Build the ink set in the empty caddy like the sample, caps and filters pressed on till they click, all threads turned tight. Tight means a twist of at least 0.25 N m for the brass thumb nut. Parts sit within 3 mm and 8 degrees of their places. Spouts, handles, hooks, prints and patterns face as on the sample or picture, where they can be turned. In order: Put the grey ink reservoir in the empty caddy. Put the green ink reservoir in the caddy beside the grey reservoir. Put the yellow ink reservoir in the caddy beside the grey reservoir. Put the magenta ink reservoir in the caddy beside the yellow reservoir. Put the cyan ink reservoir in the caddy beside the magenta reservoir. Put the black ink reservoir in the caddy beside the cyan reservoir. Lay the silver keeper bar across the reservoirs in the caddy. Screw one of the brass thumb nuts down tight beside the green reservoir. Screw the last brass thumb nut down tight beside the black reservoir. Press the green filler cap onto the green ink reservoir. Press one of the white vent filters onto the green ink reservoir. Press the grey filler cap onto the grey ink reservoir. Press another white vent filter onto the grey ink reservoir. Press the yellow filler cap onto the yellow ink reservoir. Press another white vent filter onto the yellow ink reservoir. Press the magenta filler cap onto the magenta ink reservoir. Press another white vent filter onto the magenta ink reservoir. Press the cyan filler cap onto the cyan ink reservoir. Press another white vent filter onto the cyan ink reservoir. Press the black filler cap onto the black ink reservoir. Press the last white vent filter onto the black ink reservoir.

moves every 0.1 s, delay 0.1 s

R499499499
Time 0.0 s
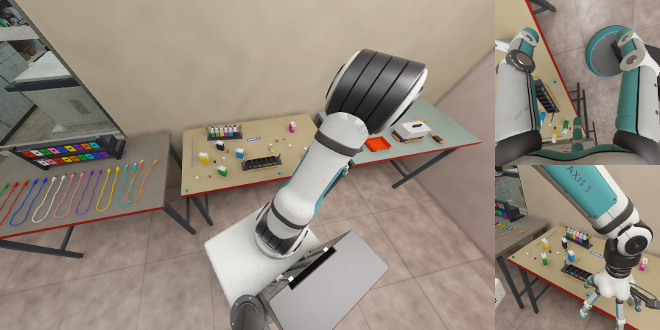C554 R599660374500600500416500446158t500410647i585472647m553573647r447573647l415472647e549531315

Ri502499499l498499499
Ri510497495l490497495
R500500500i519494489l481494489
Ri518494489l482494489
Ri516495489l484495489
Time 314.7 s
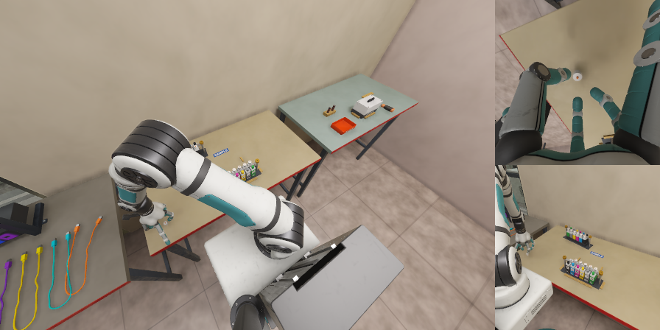C554 R401696315500600500564500577044t500470647i612463629m518524646r483524646l387464629e463553302

hold
hold
R501501500t500502500m499499500r500499500
R501504500t500505500m497496500r502496500
R501508500t500505500
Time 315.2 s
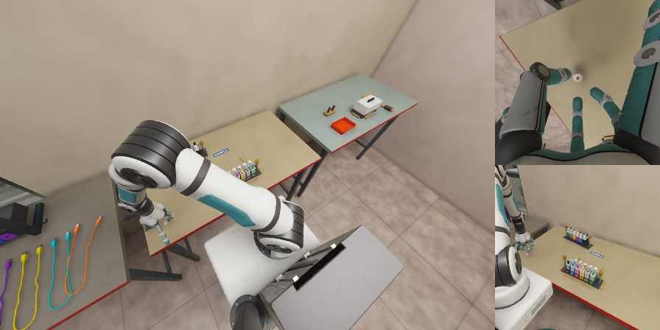C554 R401697315500600500564500577042t500471647i612463629m517524646r483524646l387464629e463553302

R502512500t500505500m497496500r503496500
R502514500t500505500m497496500r503496500
R502514500t500505500m497496500r503496500
R501510499t500505500m497496500r503496500
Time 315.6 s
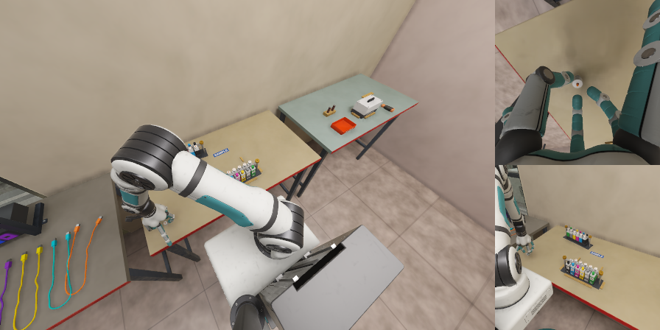C554 R401703315500600500564500577029t500479647i612463629m513518647r486518647l387464629e460558303

R501505499t500505500m497496500r503496500
Rt500505500m497496500r503496500
Rt500505500m497496500r503496500
Rt500505500m497496500r503496500
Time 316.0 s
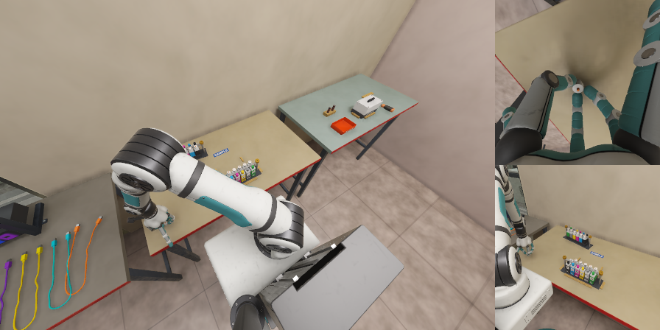C554 R401705315500600500564500577019t500484647i612463629m511515647r489515647l387464629e459559303

R501499500r503496500
Rt500502499m499498499r501499499
Rt500508495i498501502m495493496r504495496l502501502
Rt500514491i494502505m492489492r507490492l506502505
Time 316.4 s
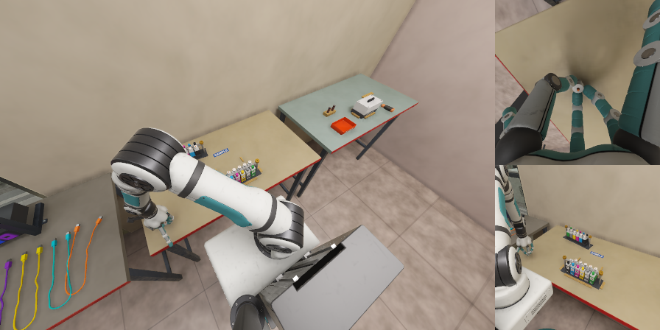C554 R401705315500600500564500577015t500486647i612464630m510513647r491513647l388464629e459559303

R501498500t500518489m490486490r510487491
R502494500i494502505l506502505
R503487501t500516490i494502505l506502505
R506481504i494502505r509489492l506502505
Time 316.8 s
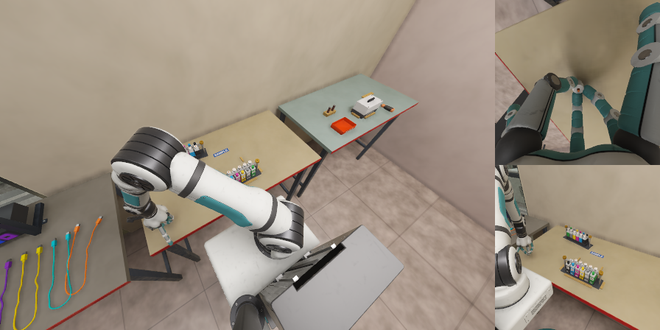C554 R401703315500600500564500577013t500487646i606466635m509513647r491512646l394466635e460558303

R517475513i494502504l506502504
R528472522i494502504l506502504
R536472528i493502504l507502504
R539475531i493502504l507502504
